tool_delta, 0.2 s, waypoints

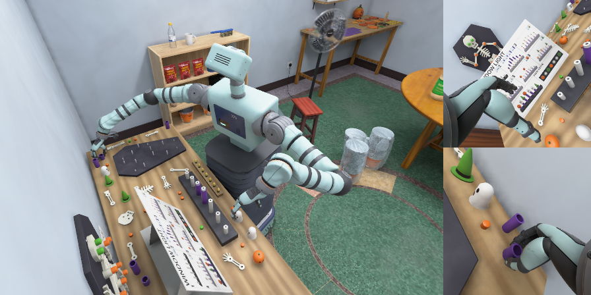R -703 939 1036, 0 100 0, -67 0 -74, 18, tips 13 23 104, 21 54 105, 5 53 105. L 73 706 498, 0 100 0, 93 0 38, 81, tips 13 10 103, 18 -89 104, 3 -90 105. Base. Camera 957, -1 65 76, 100 2 0

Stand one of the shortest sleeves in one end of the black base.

R500500492499500500486t501504499i499496499m500499500 L500500500 B500500500
